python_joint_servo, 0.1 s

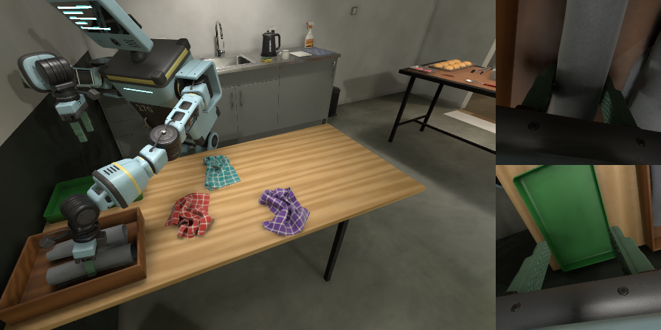R joints 131 5 -83 84 -75 99 -49, 458 41 307, 0 1 -100, 77 64 1, 70. L joints 100 17 -75 31 -103 70 -31, 721 255 32, 20 -11 -97, -69 -72 -6, 49. Torso joints 424. Base. Camera 879 873 681, -72 -36 -59, -42 91 -4
right.servo_j([2.287, 0.095, -1.450, 1.459, -1.306, 1.733, -0.856])
right.gripper.move(0.070)
left.servo_j([1.743, 0.289, -1.310, 0.536, -1.795, 1.230, -0.547])
left.gripper.move(0.049)
torso.move(0.424)
base.move(0.000, 0.000, 0.000)

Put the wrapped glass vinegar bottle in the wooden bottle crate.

right.servo_j([2.287, 0.095, -1.450, 1.460, -1.306, 1.732, -0.856])
left.servo_j([1.741, 0.285, -1.310, 0.529, -1.794, 1.225, -0.551])
left.gripper.move(0.039)
base.move(0.000, 0.000, -0.001)
